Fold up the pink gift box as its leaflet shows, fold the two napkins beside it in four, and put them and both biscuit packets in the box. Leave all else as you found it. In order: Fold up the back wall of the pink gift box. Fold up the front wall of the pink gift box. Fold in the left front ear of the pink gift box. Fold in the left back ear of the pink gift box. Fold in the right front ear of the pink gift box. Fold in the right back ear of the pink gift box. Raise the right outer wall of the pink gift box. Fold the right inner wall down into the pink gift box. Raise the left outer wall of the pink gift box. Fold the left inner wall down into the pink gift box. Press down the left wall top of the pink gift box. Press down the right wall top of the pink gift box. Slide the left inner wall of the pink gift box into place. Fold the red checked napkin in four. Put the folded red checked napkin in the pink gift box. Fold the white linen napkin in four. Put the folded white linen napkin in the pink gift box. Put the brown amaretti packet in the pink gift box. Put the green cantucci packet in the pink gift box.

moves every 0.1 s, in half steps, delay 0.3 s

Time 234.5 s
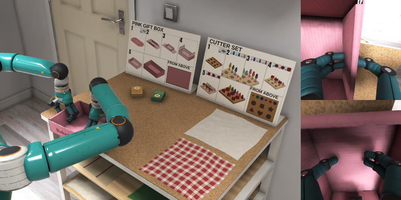C532 R445719539492600505446500416060t500461637i512538638m488538639e477663466 L407717562500600500416500555019t500515627i512480631m488479631e334657577

Rt500500501 Li500511495
Lt500493496
Lt500492495i500512494m500512494
hold
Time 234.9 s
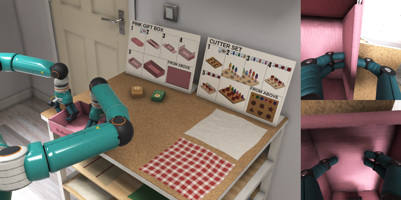C532 R445719539492600505446500416060t500461637i512538638m488538639e477663466 L407717562500600500416500555018t500515628i512480631m488479631e334657577

Lt500491495i500513494m500513494
Lt500491494
hold
Ri500500502 Lt500490493i500513493m500513493
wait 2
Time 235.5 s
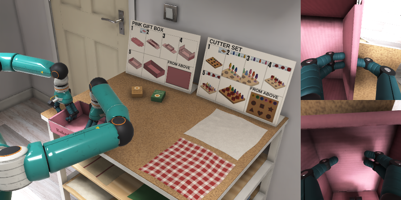C532 R445719539492600505446500416060t500461637i512538638m488538639e477663466 L407717562500600500416500555017t500514628i512480631m488480631e333657577

hold
hold
hold
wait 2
Ri500499503
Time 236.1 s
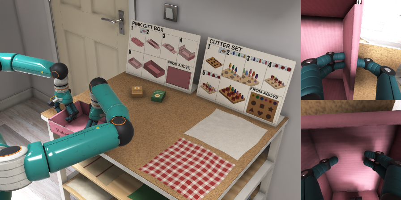C532 R445719539492600505446500416060t500461637i512538638m488538639e477663466 L407717562500600500416500555016t500514627i512481630m488481630e333657577

hold
Rt500499500
hold
hold
L497496505
L497494505
hold
Rt500500501 Lt500489493i500514494m500514494
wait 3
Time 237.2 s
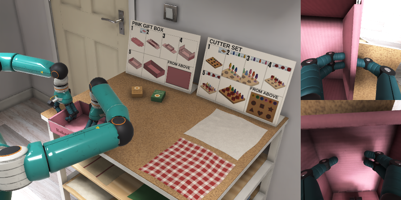C532 R445719539491600505446499416060t500461637i512538638m488538639e476663466 L407717562500600500416500555016t500514627i512481630m488481630e333656577

Lt500488493i500513494m500513494
hold
hold
hold
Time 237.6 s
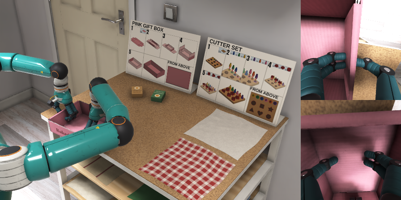C532 R445719539492600505446500416060t500461637i512538638m488538639e476663466 L407717562500600500416500554013t500513627i512483630m488483630e333656577

Lt500488492i500512495m500512495
hold
L502496502
Lt500487492i500512495m500511495
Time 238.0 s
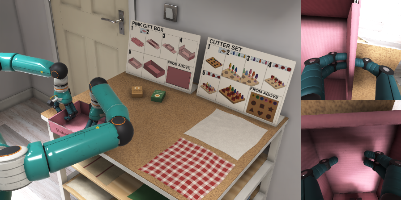C532 R445719539492600505446500416060t500461637i512538638m488538639e476663466 L406717562500600500416500554009t500511627i512486629m488486629e333656577

hold
hold
Lt500486491i500511494m500511495
hold
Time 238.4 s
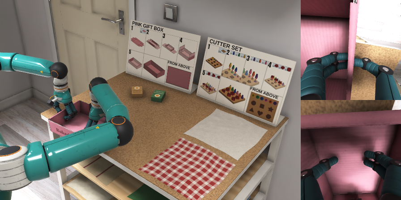C532 R445719539492600505446500416060t500461637i512538638m488538639e477663466 L406717562500600500416500554005t500510627i512488630m488488630e333656577

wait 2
L504500501e500494500
L502504502e500496500
L502506500e500500500
Rt500501501i500500503 L502510500e500502500
L502512500e500504500
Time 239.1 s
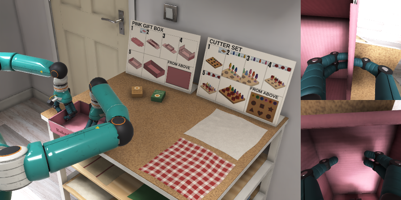C532 R445719539492600505446500416060t500461637i512538638m488538639e477664466 L406717562500600500416500554004t500510628i512489630m488488631e333656577

L502514500
L502518500
hold
L502520502
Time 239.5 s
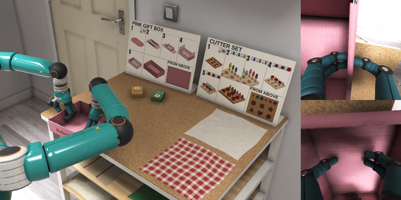C532 R445719539492600505446500416060t500461637i512538638m488538639e477663466 L406717563501600500416500554004t500509628i512488630m488488631e333656578

Rt500501500
L500520502
Ri500501503
hold
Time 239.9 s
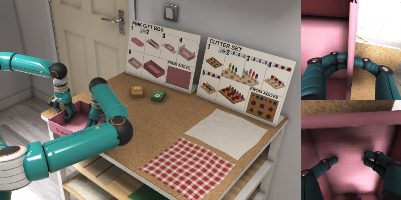C532 R445719539492600505446500416060t500461638i512538638m488538639e477663466 L406717562501600500416500554004t500510628i512489630m488489630e333656577

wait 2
L502516500
L502512500
L502508500
Ri500501503 L502506500t500489493i500508496m500509496
Lt500496498i500503499m500503499
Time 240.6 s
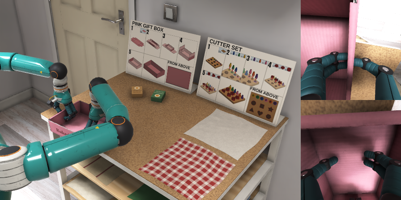C532 R445719539492600505446500416060t500461637i512538638m488538639e476663466 L406717562501600500416500554004t500510628i512489630m488489630e333656578

Lt500501500i500499500m500499500
Ri500501503 Lt500502500i500498500m500498500
Lt500503500i500497500m500497500
Lt500504501i500496500m500496500
Lt500512501i500490500m500490500
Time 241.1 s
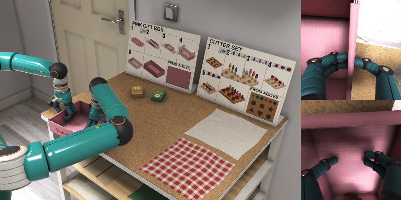C532 R445719539492600505446500416060t500461637i512538638m488538639e476663466 L406717562500600500416500554007t500511628i512488630m488488631e333656577

Li500492500
Lt500508501i500494500m500494500
hold
hold
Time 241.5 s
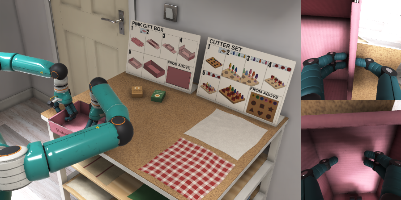C532 R445719539492600505446500416060t500461637i512538638m488538639e476663466 L406717562500600500416500554022t500519629i512481630m488481631e333656577

hold
Ri500502503
hold
L502500502
hold
hold
Rt500500501 L500500502
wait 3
L502496502
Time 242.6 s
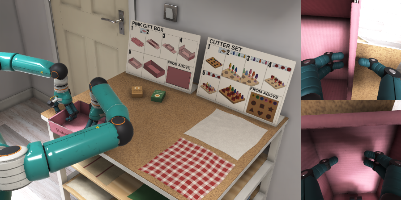C532 R445719539492600505446500416059t500462637i512538638m488538639e476663466 L406717562500600500416500554031t500525630i512477630m488477631e333656577

L502490502
L502486502
L500484502
L500480502
L500476502
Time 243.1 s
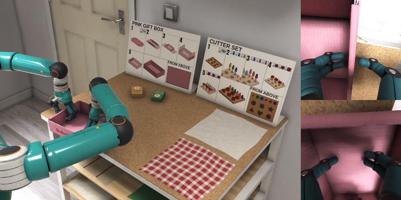C532 R445719539492600505446500416059t500462637i512538638m488538639e476663466 L406716562500600500416500554031t500525630i512477630m488477631e333655577

L502472502
L502472502
Rt500499500i500501502 L504472499
L510474498
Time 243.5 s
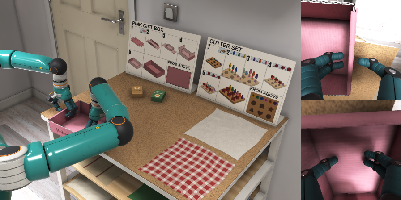C532 R445719539492600505446500416059t500462637i512538638m488538639e476663466 L406711562500600500416500554031t500525630i512477630m488477631e333653577

L519484492
Ri500501503 L522498487
L520502488
L517504493
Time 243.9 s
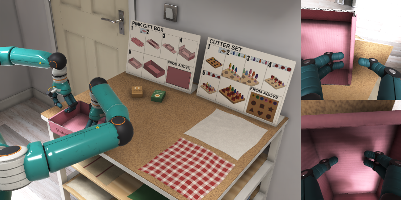C532 R445719539492600505446500416060t500461637i512538638m488538639e476663466 L407705562500600500416500554031t500525630i512477630m488477631e334650577

L511508496
Rt500500501 L506512499
L504512499
L502510500
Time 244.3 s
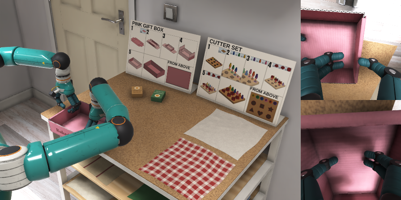C532 R445719539492600505446500416060t500461637i512538638m488538639e476663466 L411704559500600500416500554031t500525630i512477630m488477631e338650576

L500512502
L500514502t500499500
L502518502
Ri500501504 L502520500t500500502
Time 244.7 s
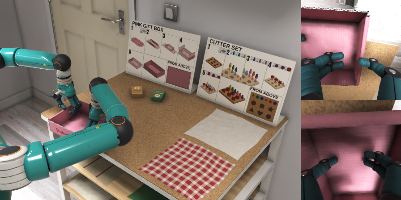C532 R445719539492600505446500416060t500461637i512538638m488538639e476663466 L412706559500600500416500554031t500525629i512477630m488477631e339651575

L502520500
Ri500502504 L502522500t500501504
L502524500
Rt500501501 L502526500t500501505
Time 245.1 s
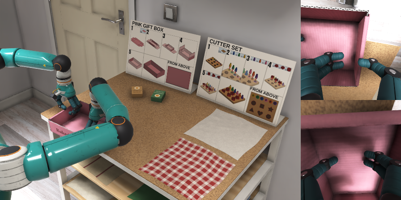C532 R445719539492600505446500416060t500461637i512538638m488538639e477663466 L412707559500600501416500554030t500524627i512477630m488477631e339652576

hold
Lt500501506
Rt500501500i500503503
Lt500502507
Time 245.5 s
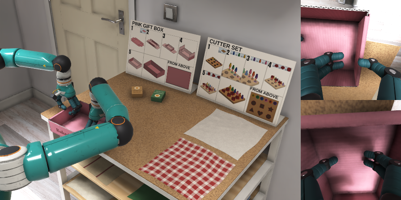C532 R445719539492600505446500416060t500461637i512537638m488538639e476663466 L412707559500600501416499554029t500523627i512477630m488477631e339652576

hold
Lt500503508
hold
hold
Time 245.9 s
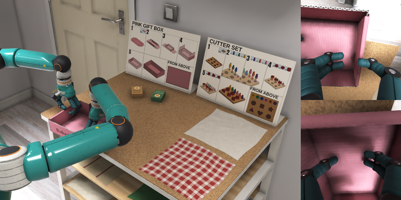C532 R445719539492600505446500416060t500461637i512538639m488538639e476663466 L412707559500600501416499554029t500523627i512477630m488477631e339652575

Ri500504503 Lt500504507
Lt500504507
R502522500 L502528500
R502514500 L502522502t500504507
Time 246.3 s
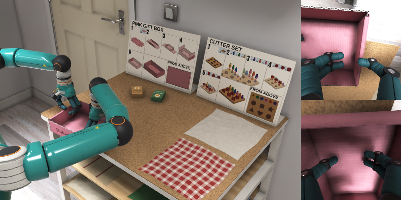C532 R445719539492600505446500416060t500461637i512537639m488538639e476663466 L412706559500600502416499554029t500523629i512477630m488477631e339651575

R500506500i500504502 L502518502t500504507
R500496502t500501500 L500512502
R500486502 L500508502t500504506
R502474502t500499500i500502500 L499504504t500504504
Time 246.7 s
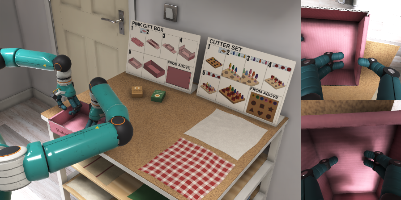C532 R445719539492600505446499416059t500461637i512537639m488538639e476663466 L412706559499600501416499554029t500523630i512477630m488477631e339651575

R502468502i500498499 L499500504t500504503
R502464502i500497498 L497500505t500504501
R502460500 L493498505t500503500
R505456497 L485498509t500502499
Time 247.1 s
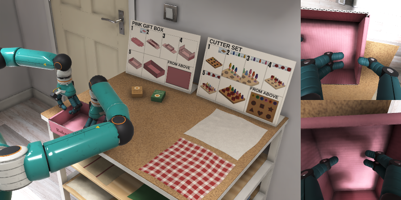C532 R445716539491599505446500416061t500462637i512541640m488538639e477662466 L412705559499600501416499554030t500524633i512477630m488477631e339651575

R511456494 L482498512t500499498
R516466491498496498500 L482502512t500497496
R518480486497492496500 L484510509
R521488482496490493500 L489516506
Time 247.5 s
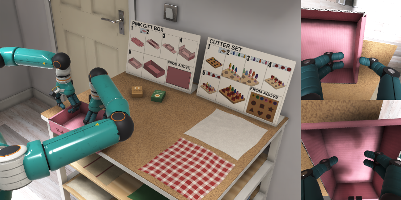C532 R446707538492599506446500416060t500461637i512538639m488538639e477658465 L410705560500600500416500554033t500527634i512477630m488477631e337651576

R524492479496486491500 L495520503
R528496476495486493500 L498520500
R528500476495488495500e507490482 L500520500e500502502
R525502481497492495500 L502518500
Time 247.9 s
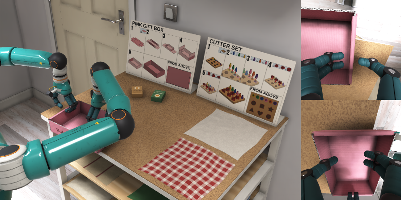C532 R450702535494600504450500413060t500461637i512538639m488538639e478655463 L407706562500600500416500554030t500524630i512477630m488477631e333651577

R523502483497494496500 L500516500
R522504485 L500516500
R520506488 L500512500
R518506488 L500510500
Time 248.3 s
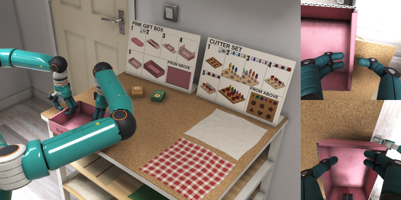C532 R456701531499600501458500409060t500461637i512538639m488538639e479653460 L407710562500600500416500554030t500524630i512477630m488477631e333652577

R514506489 L500510500
R507502495
hold
hold
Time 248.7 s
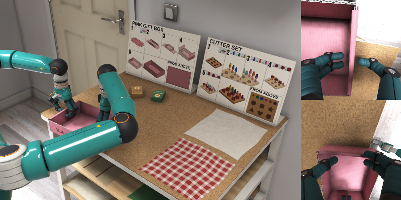C532 R460702528500600500459499409060t500461637i512538639m488538639e481653456 L407713562500600500416500554030t500524630i512477630m488477631e333654577

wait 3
L498500498
hold
hold
R500506500
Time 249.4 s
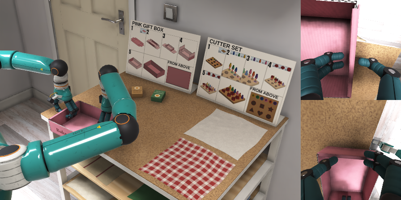C532 R461702527500600500459500409060t500461637i512538639m488538639e481654456 L407714562500600500416500554030t500524630i512477630m488477631e333654577

R502510500
R502512500
R500512500
R500512500
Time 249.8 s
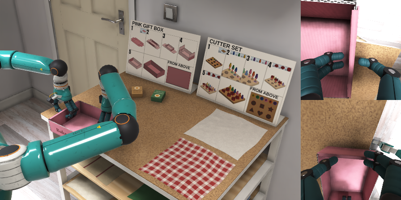C532 R461702527500600500459500409060t500461637i512538639m488538639e481654456 L407714562500600500416500554030t500524630i512477630m488477631e333654577

R500516498
R500518498
R502522498
R502524498t500500501
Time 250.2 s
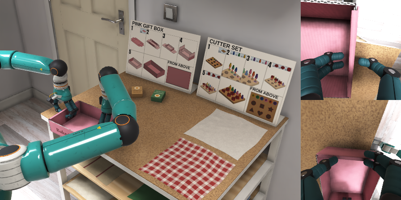C532 R461704527500600500459500409060t500461637i512538639m488538638e481654455 L406713562500600500416500554030t500524630i512477630m488477631e333654577

R502526498m500500501
R502528498t500500502
R502530498m500500502
R502532498
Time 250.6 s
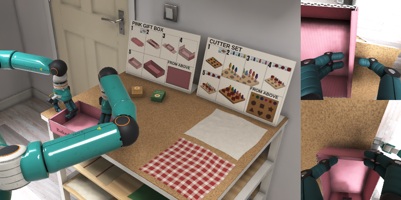C532 R461704527500600501459501409060t500461636i512538639m488538637e481655455 L406713562500600500416500554030t500524630i512477630m488477631e333654577

hold
Rt500500503m500499503 L502500502
hold
hold
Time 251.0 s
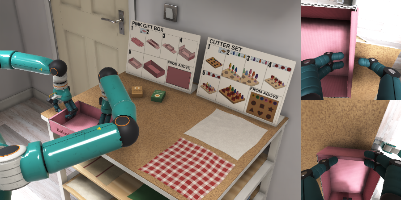C532 R461704527500600502459502409060t500461636i512538639m488539637e482655455 L406713562500600500416500554030t500524630i512477630m488477631e333654577

Rm500499503
hold
Rt500499503
hold
Rm500498503
Lt500496500i500504500m500504500
R502528498496500501500m500498503 Li500505500m500505500
R500520500 Lt500496500i500505500m500505500
R500510502498500500500 Lt500497500i500505500m500505500
R502500502 Lt500497500i500505500m500505500
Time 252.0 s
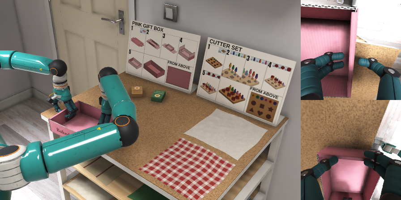C532 R461704527500600502459502409060t500461638i512538639m488538638e482655455 L406713562500600500416500554027t500523630i512479630m488479631e333654577

R502488502500500500500t500498501 Lt500497500i500505500m500505500
R504474501t500498500 Lt500496499i500505500m500505500
R507466495t500500498m500500498 Lt500496499i500505500m500505500
R513468491m500501498e502476487 Lt500496500i500505500m500505500
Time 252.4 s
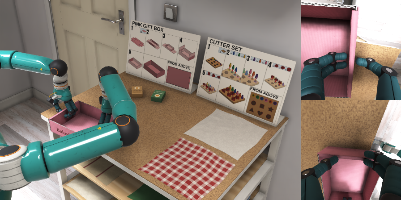C532 R462703527500600501459501409060t500461640i512538639m488538641e481655455 L407713562500600500416500554017t500519630i512485630m488485631e333654577

R516474491e502478487 Lt500496500i500505500m500505500
R516478491m500501499e502488491 Lt500501500i500501500m500501500
R515484491 Lt500498498i500502498m500502498
R513488491 Lt500495496i500504497m500504496
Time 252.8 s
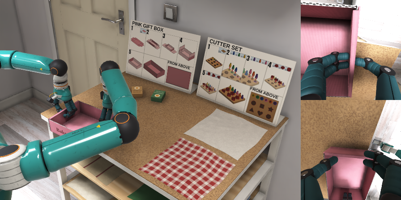C532 R464696526500600502459502409060t500461638i512538639m488537639e481651454 L407713562500600500416500554008t500515630i512490631m488490631e333654577

R507492495 Lt500493495i500505496m500506496
Lt500493496i500505497m500505497
Lt500493497i500505498m500506498
hold
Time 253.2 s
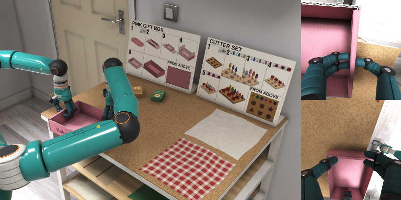C532 R467693524500600502459502409060t500461638i512538639m488538638e482649452 L407713562500600500416500554006t500514629i512491630m488491630e333654577

hold
L503500505i500506498
L507500513
L511502516
L514502520
L515500524
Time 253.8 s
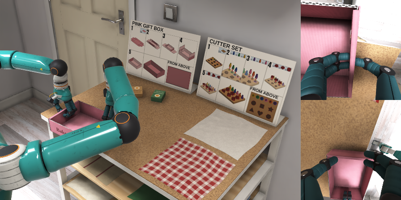C532 R467693524500600502459502409060t500461638i512538639m488538638e482649452 L407713563500600500416500554005t500513629i512491630m488491630e333654577

L515500525
L520500529
L523500532
L523500534
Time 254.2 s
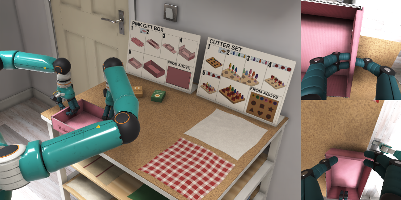C532 R467693524500600502459502409060t500461638i512538639m488538638e482649452 L409713567500600500416500555005t500514629i512492630m488491631e335655577

L523502534
L523500534
L521500533
L520500531
